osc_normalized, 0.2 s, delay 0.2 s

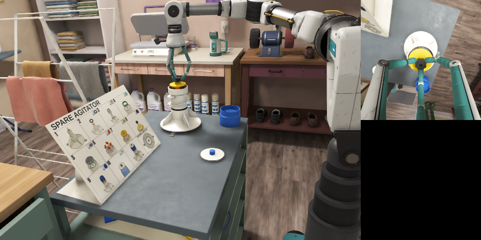R 651 -334 237, 2 0 -100, -30 -95 -1, 24, tips 0 -19 198, 16 9 199, -16 10 198. Base. Camera 214 843 586, 32 -86 -41, -95 -32 -7

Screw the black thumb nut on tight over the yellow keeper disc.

[0.000, -0.002, -0.001, 0.016, -0.003, -0.639, 0.89, 0.000, 0.000, 0.000, 0.000, 0.000, 0.000, 0.000, 0.000, 0.000, 0.000, 0.000, 0.000]
